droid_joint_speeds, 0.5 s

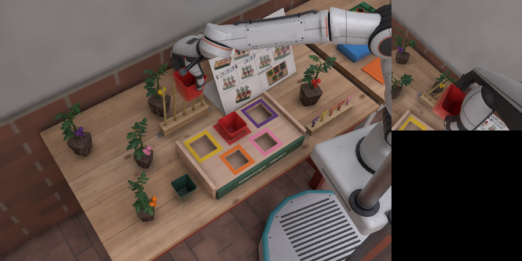R joints -58 21 88 -53 59 43, 495 509 1144, 3 -10 -99, 96 27 1, 76, tips 22 17 177, 34 115 178, 9 115 178, -14 61 80, -31 59 72. Torso joints 595. Base. Camera -357 827 2119, 54 -21 -82, -37 -93 0

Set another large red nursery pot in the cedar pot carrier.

[-0.09, 0.04, 0.31, -0.16, -0.24, 0.48, 0.55, 0.000, 0.000, 0.000, 0.000, 0.000, 0.000, 0.000, 0.000, 0.000, 0.000, 0.000, 0.000, 0.000, 0.000, 0.000, 0.000, 0.000, 0.000, 0.000]
